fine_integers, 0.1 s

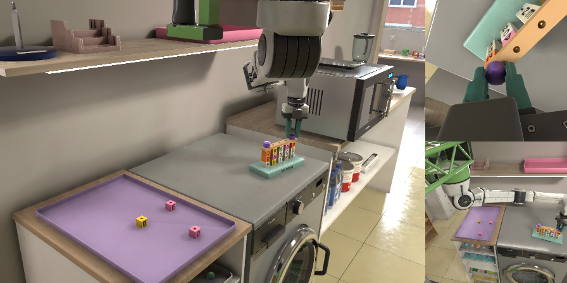R 617 -582 127, 0 0 -100, 72 69 0, 26. Base. Camera -82 704 624, 62 -70 -35, -74 -67 3
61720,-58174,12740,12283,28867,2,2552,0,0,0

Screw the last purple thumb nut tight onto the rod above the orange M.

61744,-58175,12800,12375,28817,-4,3953,0,14,0
